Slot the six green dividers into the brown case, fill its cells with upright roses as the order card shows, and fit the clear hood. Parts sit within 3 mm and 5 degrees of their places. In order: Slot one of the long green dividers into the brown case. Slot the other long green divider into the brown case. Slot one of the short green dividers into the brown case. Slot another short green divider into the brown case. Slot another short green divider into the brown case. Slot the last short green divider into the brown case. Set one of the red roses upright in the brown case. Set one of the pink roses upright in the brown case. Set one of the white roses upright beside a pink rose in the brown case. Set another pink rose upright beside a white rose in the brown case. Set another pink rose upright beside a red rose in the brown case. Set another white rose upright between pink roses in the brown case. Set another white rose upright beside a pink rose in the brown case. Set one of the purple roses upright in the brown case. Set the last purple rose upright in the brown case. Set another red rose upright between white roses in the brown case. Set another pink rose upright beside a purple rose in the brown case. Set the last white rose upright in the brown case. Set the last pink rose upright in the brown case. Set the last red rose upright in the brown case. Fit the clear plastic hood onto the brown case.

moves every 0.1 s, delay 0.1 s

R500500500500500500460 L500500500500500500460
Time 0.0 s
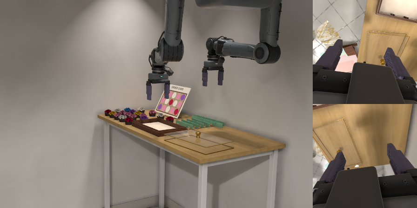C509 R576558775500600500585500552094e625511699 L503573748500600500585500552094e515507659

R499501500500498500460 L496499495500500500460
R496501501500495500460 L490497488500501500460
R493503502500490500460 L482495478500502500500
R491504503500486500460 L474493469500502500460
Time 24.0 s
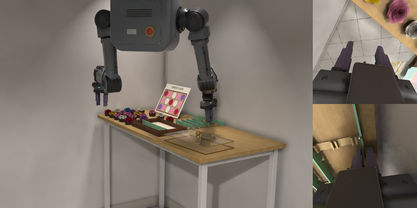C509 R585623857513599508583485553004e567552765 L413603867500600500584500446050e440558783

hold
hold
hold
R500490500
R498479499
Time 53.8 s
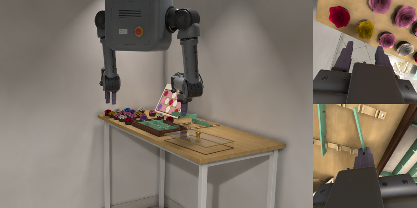C509 R541610828500600500450500414002e546557743 L425603887500600500574500432050e437558798

R476500493500481500500
R475501492500481501500
R475500492500481501500
R475500493500481500500
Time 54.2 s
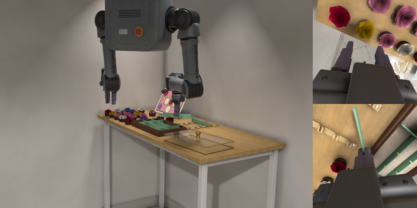C509 R530610824500600500477500403002e545558739 L425603887500600500574500432050e437558798

R476500493500482500500
R475500493500482501500
R475500493500481501500
R475500492500481500500
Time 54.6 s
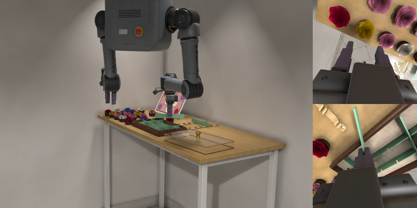C509 R519610821500600500506500400002e544558737 L425603887500600500574500432050e437558798

R475500492500481500500
R476500493500481500500
R477500494500483500500
R481500494500486501500
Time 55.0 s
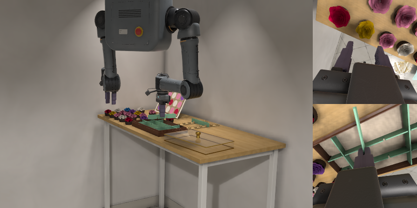C509 R508610817500600500535500406002e544558737 L425603887500600500574500432050e437558798

R486503496500489501500
R490507497500493500500
R495508499500497500500
R499506499
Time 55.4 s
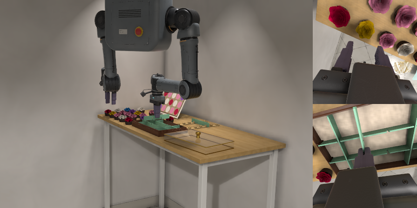C509 R501612815500600500551500414002e542558736 L425603887500600500574500432050e437558798

R500503500
hold
hold
R501500500
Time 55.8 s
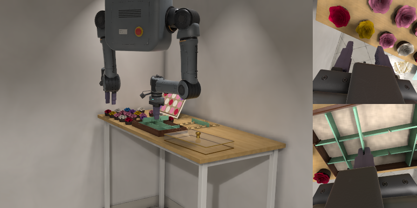C509 R501613815500600500552500414002e541558736 L425603887500600500574500432050e437558798

hold
hold
R500506500500499500500
R500512500
R499515500
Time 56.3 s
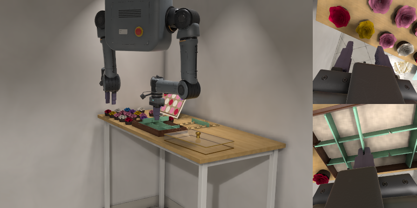C509 R501615815500600500552500415002e541558736 L425603887500600500574500432050e437558798

R499514500
R500513500
R500512500
R500508500
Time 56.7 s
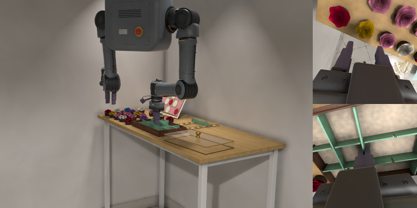C509 R501622815500600500552500415002e537558734 L425603887500600500574500432050e437558798

hold
hold
R500501499500500499514
hold
hold
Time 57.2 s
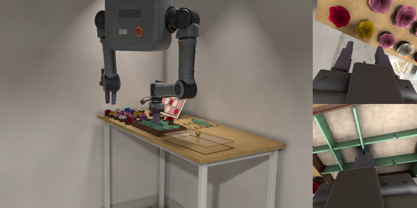C509 R501622815500600500552500415002e537558735 L425603887500600500574500432050e437558798

hold
R500500500500500500500
hold
R500494501500500500514
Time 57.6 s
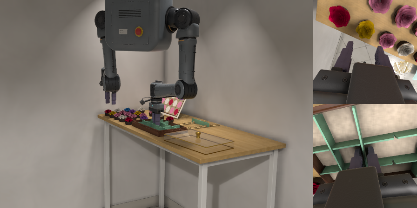C509 R501622815500600500552500415016e537558735 L425603887500600500574500432050e437558798

R500484501
R505479502500503500500
R514479504500509500500
R521484507500513500500
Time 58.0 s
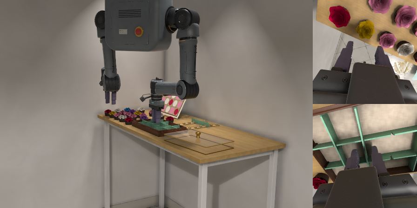C509 R502615816500600500549500413030e541558736 L425603887500600500574500432050e437558798

R525493509500516500500
R527500509500518500500
R527501509500519500500
R527501510500519500500
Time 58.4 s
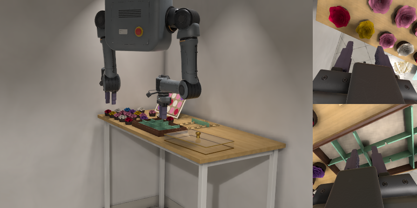C509 R512613819500600500529500404030e542558736 L425603887500600500574500432050e437558798

R528501510500518499500
R528500510500518499500
R528500510500519500500
R527501510500519500500
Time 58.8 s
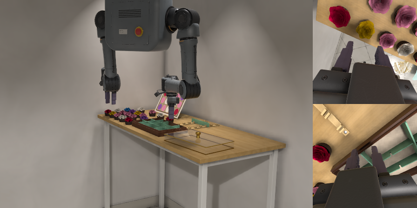C509 R524613824500600500500500400030e542558738 L425603887500600500574500432050e437558798

R527501509500518500500
R528500509500518500500
R528500509500518499500
R527500510500518499500
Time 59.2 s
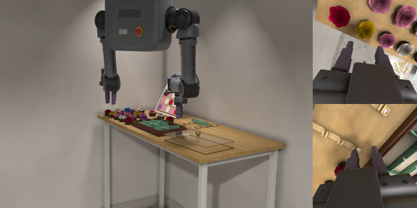C509 R537613828499600500471500404030e541558742 L425603887500600500574500432050e437558798

R528501510500518500500
R527501509500518500500
R527500509500519499500
R528500510500519499500
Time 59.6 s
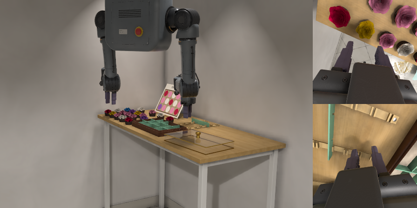C509 R549613832500600500446500416030e541557747 L425603887500600500574500432050e437558798

R528500510500518500500
R526500509500517500500
R523500508500515500500
R518501506500512500500
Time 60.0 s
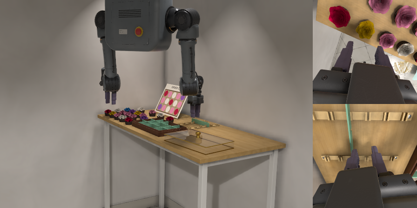C509 R561613837500600500424500435030e543556754 L425603887500600500574500432050e437558798

R513500505500509499500
R508500503500506499500
R506500502500503500500
R503500501500502500500
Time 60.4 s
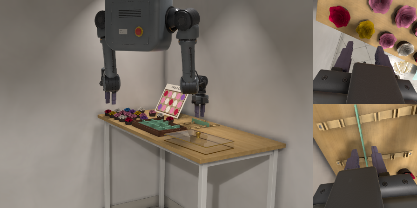C509 R567614839500600500415500447030e543555759 L425603887500600500574500432050e437558798

R501500500
hold
hold
hold
R500509499500500500488
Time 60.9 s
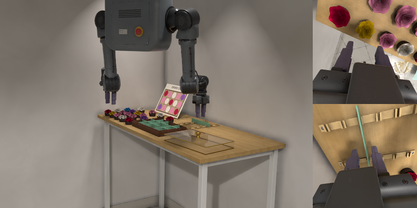C509 R568614839500600500414500448030e543555759 L425603887500600500574500432050e437558798

R500518498
R499521499
R500518500
R500510500
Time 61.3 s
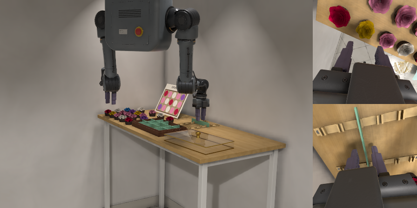C509 R568620839500600499414500448026e538555761 L425603887500600500574500432050e437558798

R500503500
hold
R500500500500500500482
hold
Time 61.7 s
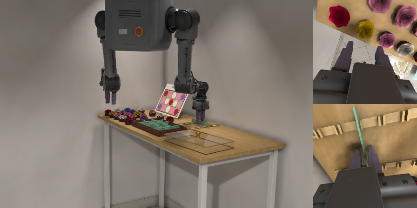C509 R568623839500600499414500448018e536554761 L425603887500600500574500432050e437558798

hold
hold
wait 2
R500489500
R500478500500499500500
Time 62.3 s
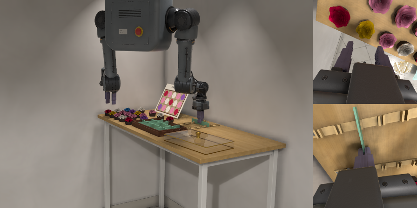C509 R568623839500600499414500448002e536555761 L425603887500600500574500432050e437558798

R496471497500496500500
R489470493500491500500
R481482488500486500500
R476495485500483501500
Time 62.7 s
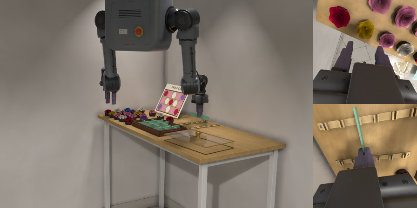C509 R566611837501600500418501442002e546555756 L425603887500600500574500432050e437558799

R474500485500481501500
R474500486500481500500
R475501485500481500500
R475501485499481500500
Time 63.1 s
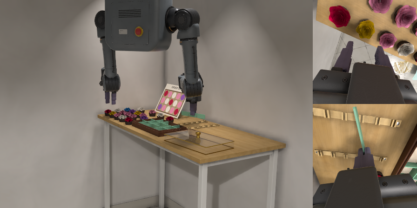C509 R555609831501600500437501422002e546557746 L425603887500600500574500432050e437558798

R475500485499481500500
R475499486500481501500
R475500485500481501500
R475500485500481500500
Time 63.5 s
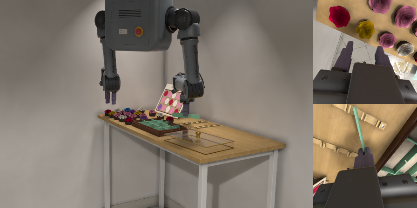C509 R544610824500600500463500407002e546557739 L425603887500600500574500432050e437558798

R475500485500481500500
R475500486500482500500
R475501485500482500500
R475500485500481501500
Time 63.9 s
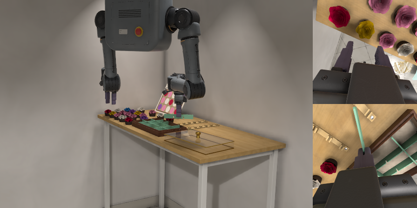C509 R532610817501600500492500400002e547557732 L425603887500600500574500432050e437558798

R475500485500481501500
R475500485500481500500
R475500486500481500500
R475500486500482500500
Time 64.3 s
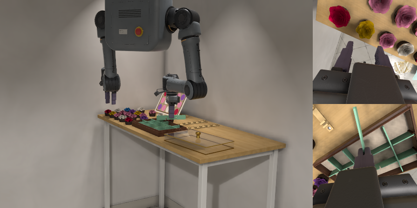C509 R521610810500600500521500402002e549557727 L425603887500600500574500432050e437558798

R477500487500483500500
R480500488500485501500
R486504491499489501500
R490507494499493500500
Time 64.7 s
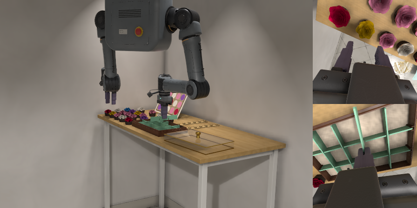C509 R511610804500600501546500411002e550556725 L425603887500600500574500432050e437558798

R495507498500497500500
R499506500
R500504499
R500501499500500500500
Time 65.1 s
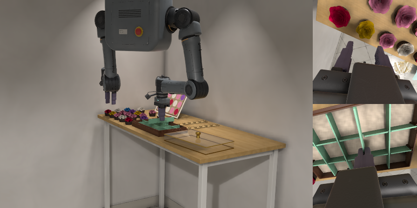C509 R508613803500600500552500414002e549556724 L425603887500600500574500432050e437558798

hold
hold
hold
R500506501
R500512501
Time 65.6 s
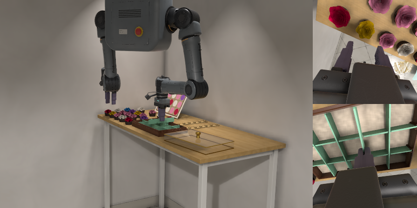C509 R508613803500600500552500414002e548556724 L425603887500600500574500432050e437558798

R499514500
R500514500
R501514500
R500513500
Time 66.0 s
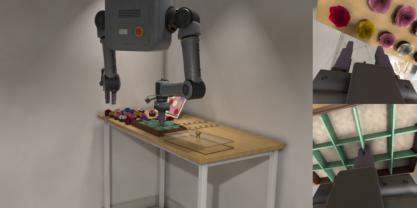C509 R508620803500600500552500414002e544556722 L425603887500600500574500432050e437558798

R499507500
R500502500
R500501500
hold
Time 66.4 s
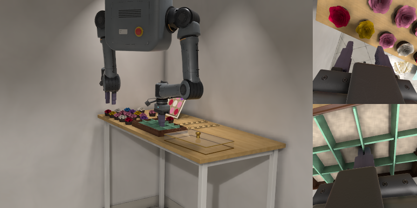C509 R508622803500600500552500414002e543556722 L425603887500600500574500432050e437558798

R500501500500500500514
hold
hold
hold
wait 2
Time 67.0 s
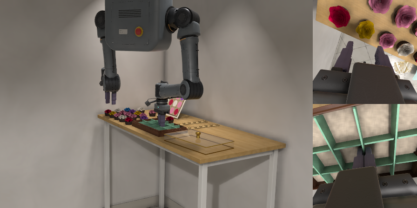C509 R508622803500600500552500414013e543557722 L425603887500600500574500432050e437558798

R500498500
R500489500
R501478500
R507467496500499499500
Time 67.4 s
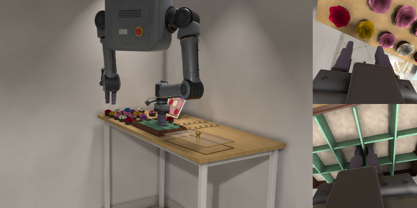C509 R508620803500600500552500414016e544556722 L425603887500600500574500432050e437558798

R515462491
R529474482500499500500
R540489474500498501500
R545497469499498500500
